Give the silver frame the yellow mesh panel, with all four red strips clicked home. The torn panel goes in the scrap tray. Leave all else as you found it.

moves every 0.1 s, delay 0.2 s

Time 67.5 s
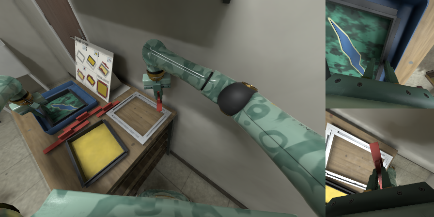C551 R496596345506600504600494506011e551552301 L336624339489599508440500420027e377563271

L500493499
L500486499
L502481497
L506482495499500500500
L514489487498501499500
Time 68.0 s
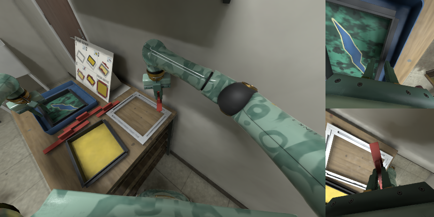C551 R496596345506600504600494506011e551552301 L337619338489599508440500420027e376562269

L523496480498501498500e483490471
L532499471498502497500
L539500465497503496497
L542500463496503495500
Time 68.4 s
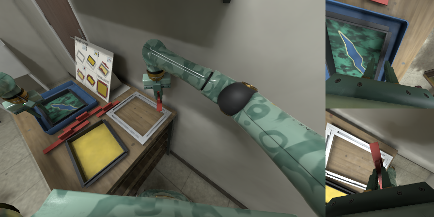C551 R496596345506600504600494506011e551552301 L346617331490599506439499421027e369557257

L543500463496503494500
L544500463496503494500
L544500462496502495500
L543499462496502495500
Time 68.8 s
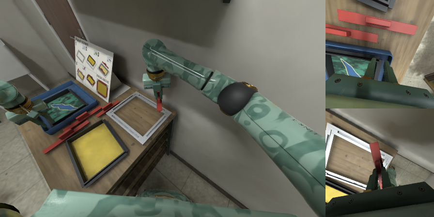C551 R496596345506600504600494506011e551552301 L366617314497600501435499424024e364538246

L543499462496503495497
L543500463496503495500
L543500463496502495500
L542499463496502495500e503484495
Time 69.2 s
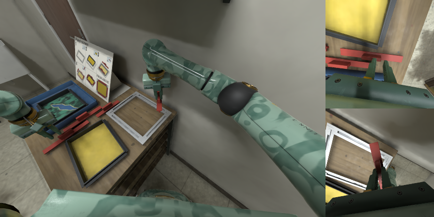C551 R496596345506600504600494506011e551552301 L384617299502600496432499427021e365522244

L542499464497503496500e502489495
L539499466497503496500
L535500470497502496500
L526502477498502497500
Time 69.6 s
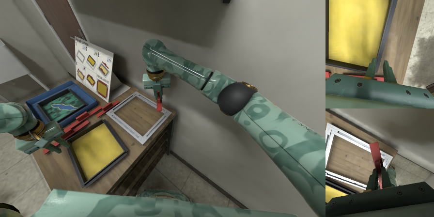C551 R496596345506600504600494506011e551552301 L399617286507599492429499429021e366516242

L518505485
L509506493499501499500
L503506497499500499500
L501504499
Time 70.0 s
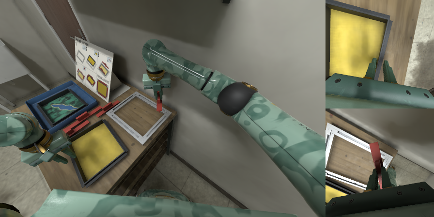C551 R496596345506600504600494506011e551552301 L407619279509599490428500431021e366518243

L500502500
hold
hold
hold
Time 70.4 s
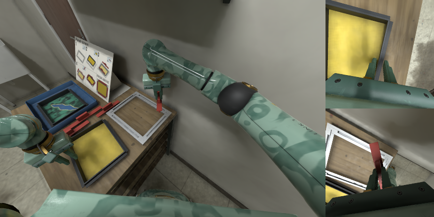C551 R496596345506600504600494506011e551552301 L407620279510599490428500430021e366519243

L500505500
L500510501
L500511501
L500508500
L500505499
